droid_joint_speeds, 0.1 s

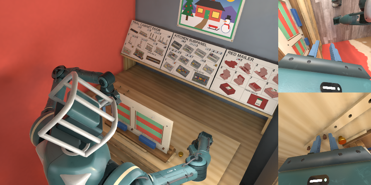R joints 81 28 -108 47 111 -59 -47, 624 -247 46, 11 21 -97, -87 49 1, 27. L joints 112 42 -79 121 118 -103 -30, 321 136 367, -1 0 -100, -92 40 1, 36. Torso joints 430. Base. Camera -255 -505 1154, 63 49 -61, 63 -78 3

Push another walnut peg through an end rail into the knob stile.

[-0.01, -0.01, 0.01, -0.03, 0.02, -0.01, -0.03, 1.00, 0.00, -0.01, 0.00, 0.00, 0.00, 0.00, 0.00, 0.67, -0.001, 0.000, 0.000, 0.00]
